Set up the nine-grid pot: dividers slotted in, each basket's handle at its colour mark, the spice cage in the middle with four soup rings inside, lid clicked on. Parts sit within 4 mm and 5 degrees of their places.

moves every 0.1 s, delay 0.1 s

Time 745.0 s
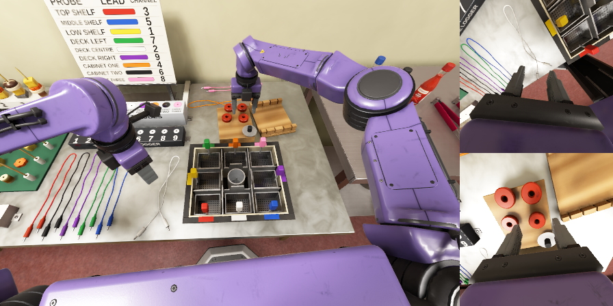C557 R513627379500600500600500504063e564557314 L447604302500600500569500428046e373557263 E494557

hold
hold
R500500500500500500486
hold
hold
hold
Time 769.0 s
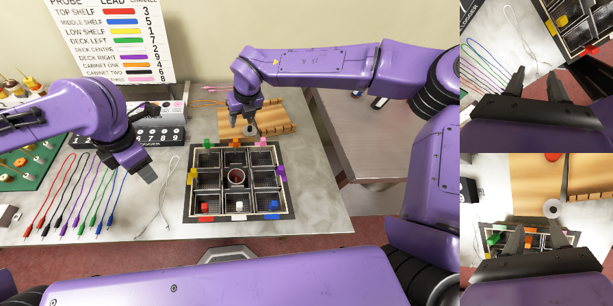C557 R509616361494598518596500529049e580545308 L447603302500600500569500428046e373557263 E494557

R506511571508499503500
R506514568508499503500
R506518562508500502500
R504520546
R502520528505500501500
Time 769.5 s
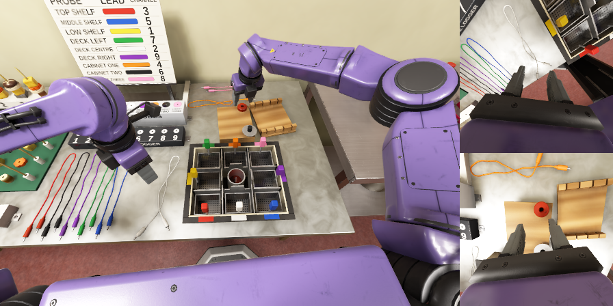C557 R512622390491596528595501530049e570555313 L447603302500600500569500428046e373557263 E494557

R500514512
hold
hold
hold
hold
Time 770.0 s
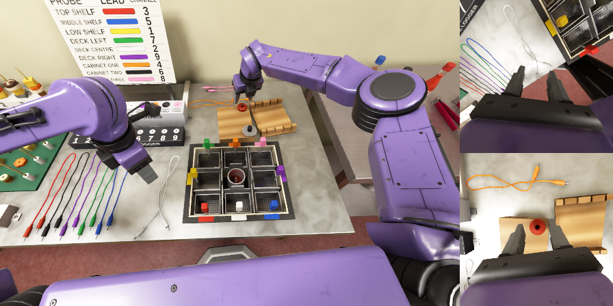C557 R512626395490595531595500530049e569558314 L447603302500600500569500428046e373557263 E494557

hold
hold
R500508499
R500516499
R500523499
R500522500
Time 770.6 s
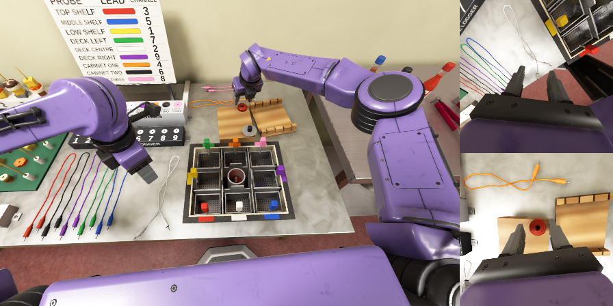C557 R512631395490595531595500530049e569560314 L447603302500600500569500428046e373557263 E494557

R500515501
hold
hold
hold
R500500499500500500486
hold
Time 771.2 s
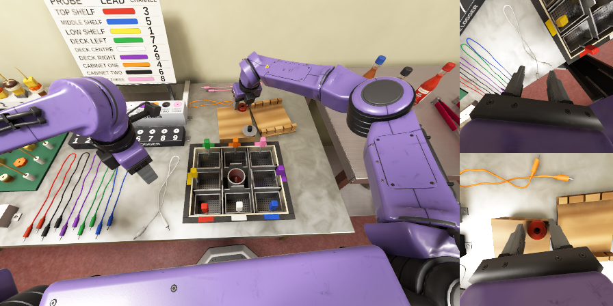C557 R512635395490595531595500530049e569562315 L447603302500600500569500428046e373557263 E494557

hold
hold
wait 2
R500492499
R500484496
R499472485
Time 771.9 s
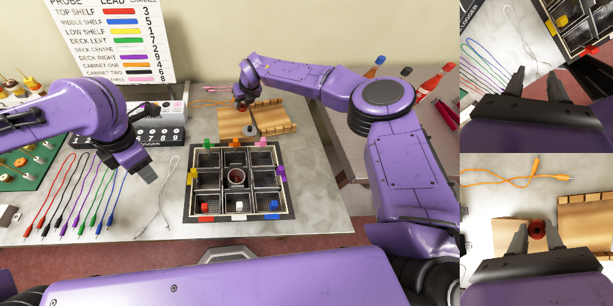C557 R512634394490595531595500530036e569561314 L447603302500600500569500428046e373557263 E494557

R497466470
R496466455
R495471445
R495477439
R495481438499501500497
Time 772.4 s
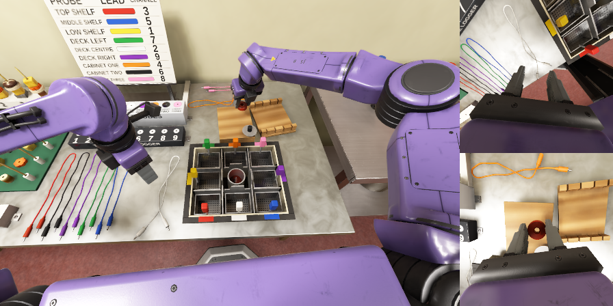C557 R510621379490594532595500530037e580549309 L447603302500600500569499428046e373557263 E494557

R494484437
R494487436
R494488435
R494490434
R494492434
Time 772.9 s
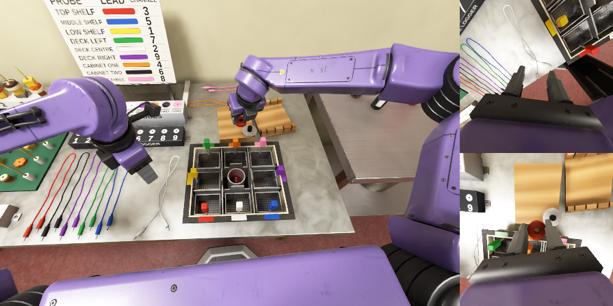C557 R508614352490594532596500529036e589540302 L447603302500600500569499428046e373557263 E494557

R494495434
R494499435
R494505436
R495515444
R496524454
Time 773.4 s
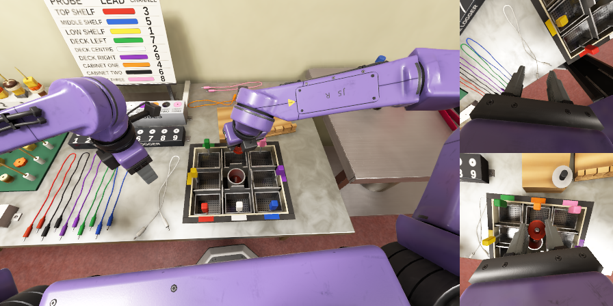C557 R505613324490594532596500529036e590536299 L447603302500600500569500428046e373557263 E494557

R498528472
R499526486
R500516496
hold
hold
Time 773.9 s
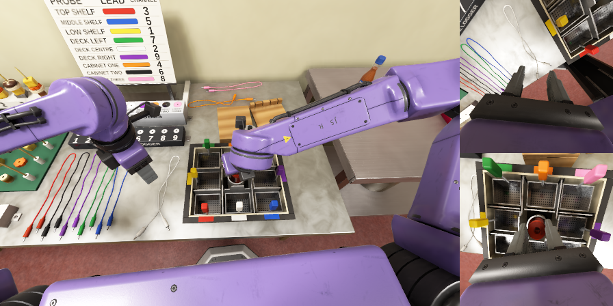C557 R504623314490595531596500529036e587538302 L447603302500600500569500428046e373557263 E494557

hold
R500500500
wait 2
R500508500
R500515500
R500521500
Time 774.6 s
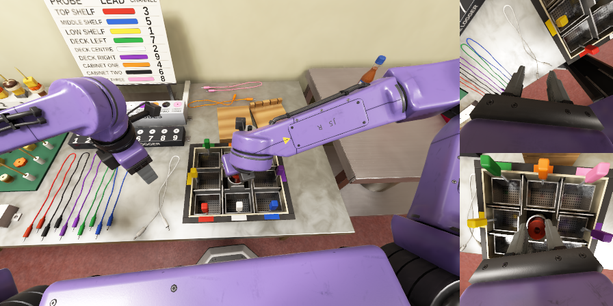C557 R504624314490595531596500529036e586539303 L447603302500600500569500428046e373557263 E494557

R500520500
R500514500
hold
R500501500
hold
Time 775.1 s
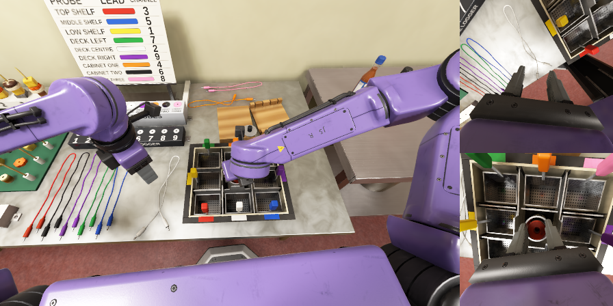C557 R504631314490595531596500529036e585542305 L447603302500600500569500428046e373557263 E494557

hold
R500500500500500500508
hold
hold
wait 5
R500491500e500492496
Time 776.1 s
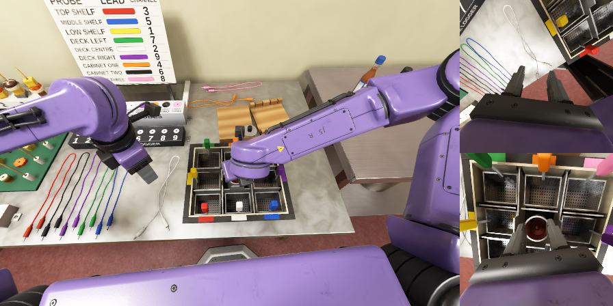C557 R504631314490595531596500529044e584542305 L447603302500600500569500428046e373557263 E494557

R501481502e504488492
R503470510498500499500e510487489
R506467521495500498500
R510470538492500497500
R515478552490500497500
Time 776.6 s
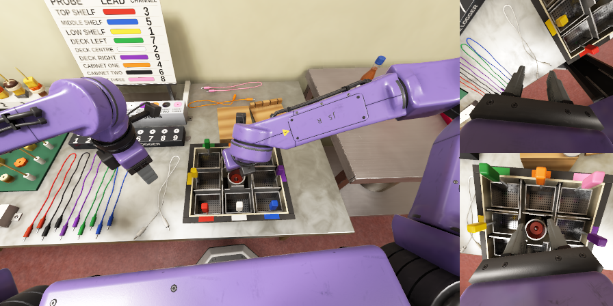C557 R506620321492596527596500529044e589538301 L447603302500600500569500428046e373557263 E494557

R517487561489500497500
R519493564489500496500
R519497564489499496500
R518501563489499496500
R517509560489499497500
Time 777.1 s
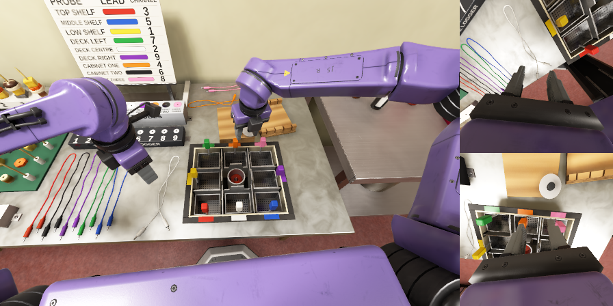C557 R514616347497600509596500530044e587541303 L447603302500600500569500428046e373557263 E494557

R515518553491500497500
R510523537494500498500
R505524520
R502516506
R501508501
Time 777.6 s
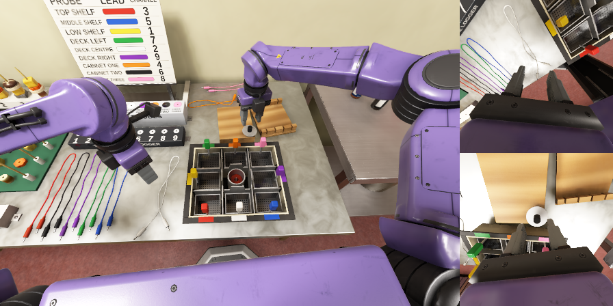C557 R518625362500600500595500530044e579548309 L447604302500600500569500428046e373557263 E494557

hold
R500500500500500500500
hold
hold
hold
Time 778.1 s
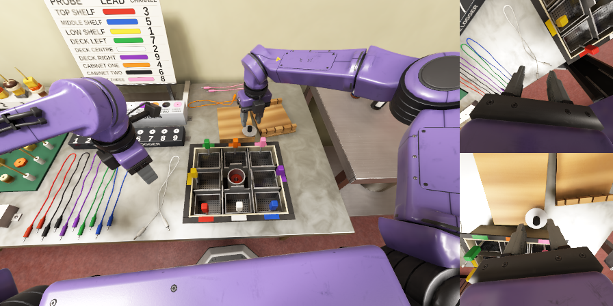C557 R518625362500600500595500530044e579548309 L447604302500600500569500428046e373557263 E494557

R500504499
R500510499
R500519499
R500525500
R500524500
R500518500
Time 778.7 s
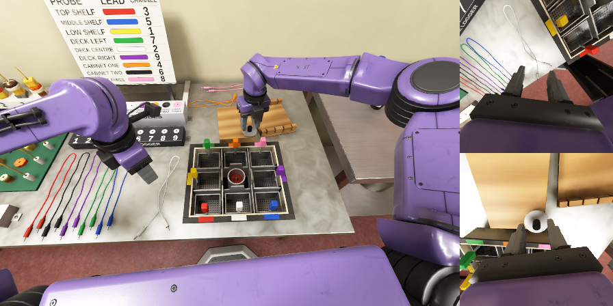C557 R518633362500600500595500530044e579552310 L447604302500600500569500428046e373557263 E494557

R500510500
hold
hold
hold
R500500500500500500460
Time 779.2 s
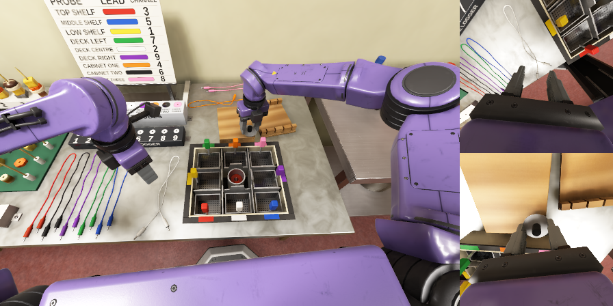C557 R518635362500600500595500530044e579553311 L447604302500600500569500428046e373557263 E494557

R500500500500500500460
R500499500500500500477
hold
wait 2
R500493499
R500484498
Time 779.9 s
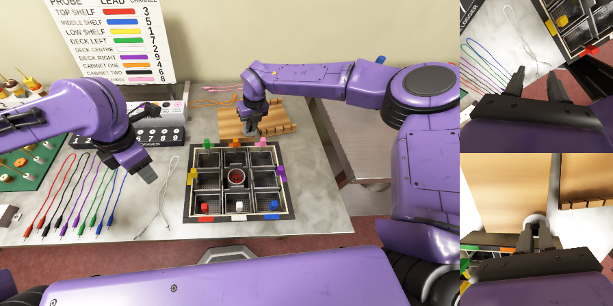C557 R518635362500600500595500530016e579553311 L447604302500600500569500428046e373557263 E494557

R499468494
R497457488
R493453476
R490458463
R487469451
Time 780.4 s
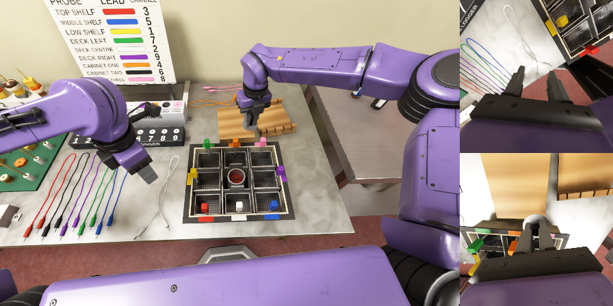C557 R516618355500600501595500530016e582544306 L447604302500600500569500428046e373557263 E494557

R485480444
R484491440
R483499439
R483504439
R484509440499501500500
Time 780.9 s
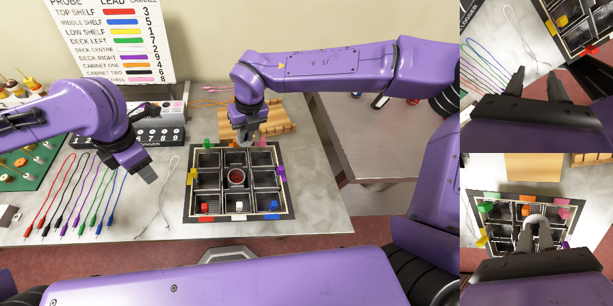C557 R509614330500600501595500530016e586538302 L447604302500600500569499428046e373557263 E494557

R486515446
R488521455
R492523471
R495522485
R499514496
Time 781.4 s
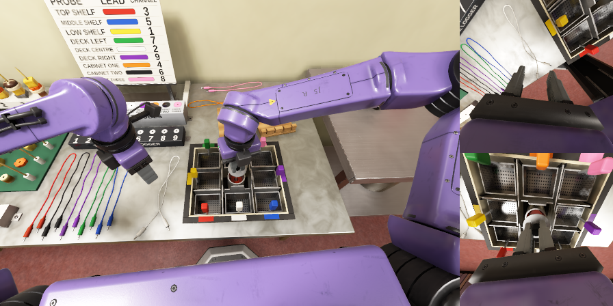C557 R504622313500600500596500529016e583540304 L447604302500600500569500428046e373557263 E494557

R500507499
hold
hold
hold
hold
hold
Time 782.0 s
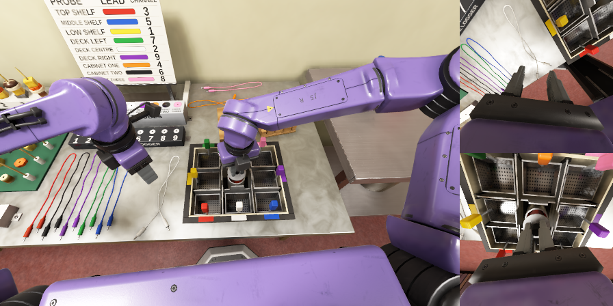C557 R504624313500600500596500529016e583541305 L447604302500600500569500428046e373557263 E494557

R500505500
R500511500
R500516500
R500516500
R500514500
R500512500
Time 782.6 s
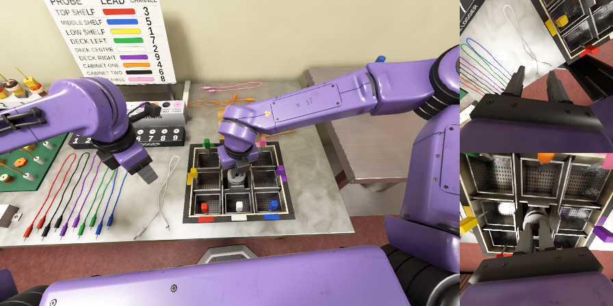C557 R504629313500600500596500529016e582543306 L447604302500600500569500428046e373557263 E494557

R500512500
R500512500
R500514499
R500517499
hold
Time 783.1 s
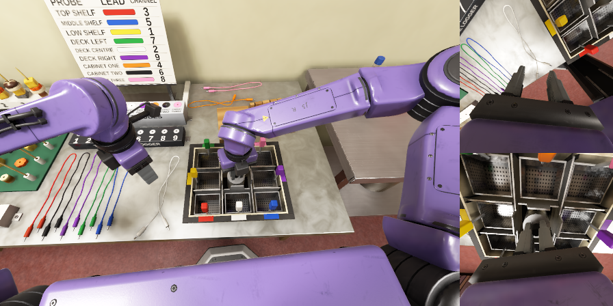C557 R504631314500600501596500529016e581544308 L447604303500600500569500428046e373557264 E494557

R500518499
hold
hold
R501512499
R501507499
R500501499
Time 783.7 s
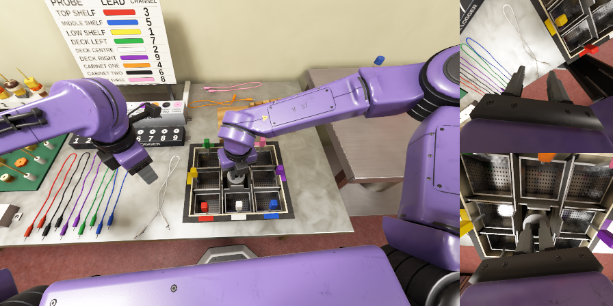C557 R504631314500600500596500529016e582544307 L447604302500600500569500428046e373557264 E494557

R500496499
R500495499
hold
hold
hold
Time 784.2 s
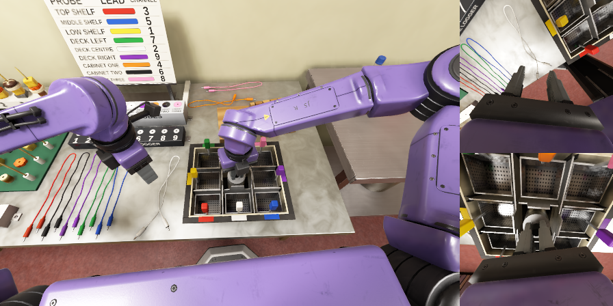C557 R504630313500600500596500529016e582544306 L447603302500600500569500428046e373557263 E494557

hold
R500502500
R500504500
hold
hold
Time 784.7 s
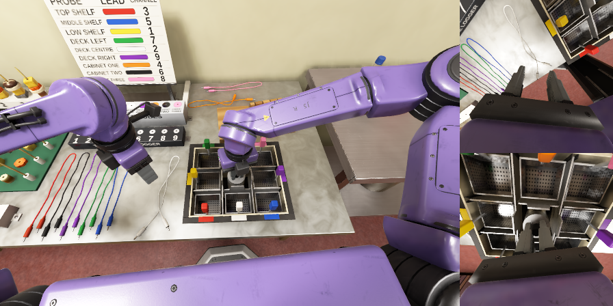C557 R504631313500600500596500529016e582544307 L447603302500600500569500428046e373557263 E494557

hold
R500500499500500500525
hold
hold
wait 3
R500493500
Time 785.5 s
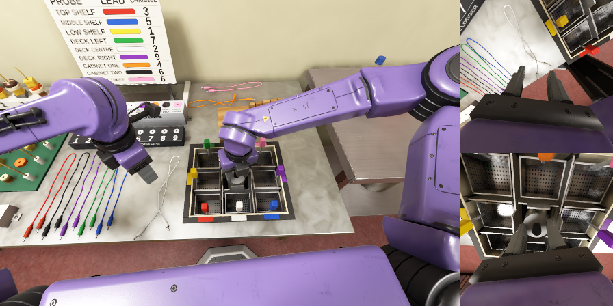C557 R504631313500600500596500529041e582544307 L447603302500600500569500428046e373557263 E494557

R501486500
R503476499
R508471497
R521470492
R535472487
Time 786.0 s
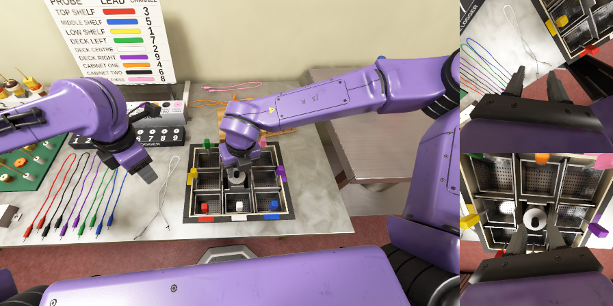C557 R507621312500600501596500529041e586540303 L447604302500600500569499428046e373557263 E494557

R547474482
R551475481
R552476481
R548478482
R538483485
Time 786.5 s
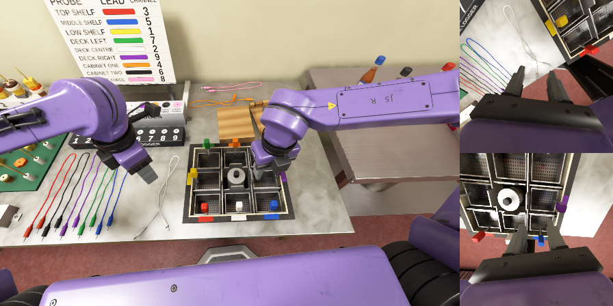C557 R527610304499600501596501529041e608539286 L447603302500600500569499428046e373557263 E494557

R527488489
R515494494
hold
hold
hold
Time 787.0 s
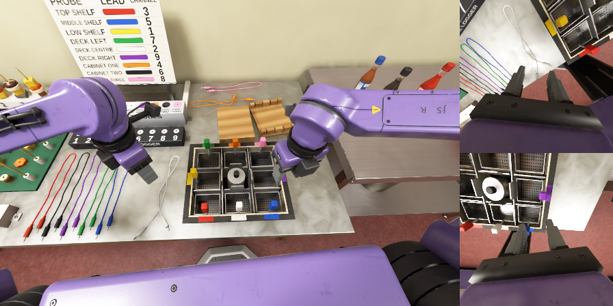C557 R535607301500600500596500529041e615542279 L447603302500600500569500428046e373557263 E494557

hold
hold
hold
hold
hold
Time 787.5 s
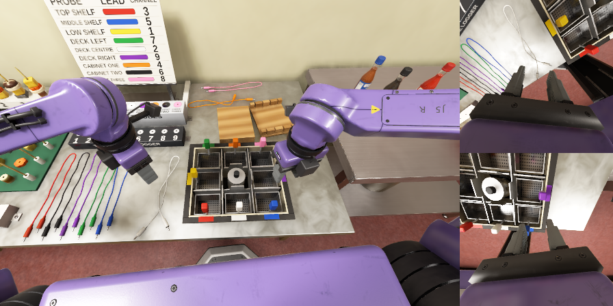C557 R535607301500600500596500529041e615542280 L447603302500600500569500428046e373557263 E494557

hold
hold
hold
hold
hold
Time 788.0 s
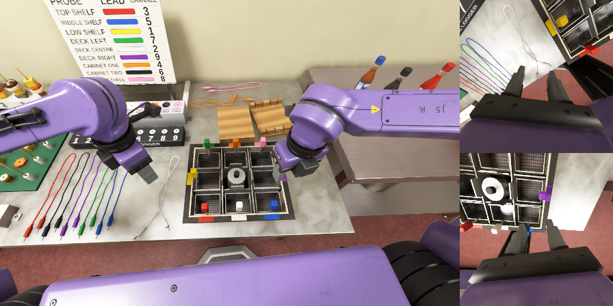C557 R535607302500600500596500529041e615542280 L447603302500600500569500428046e373557263 E494557

done
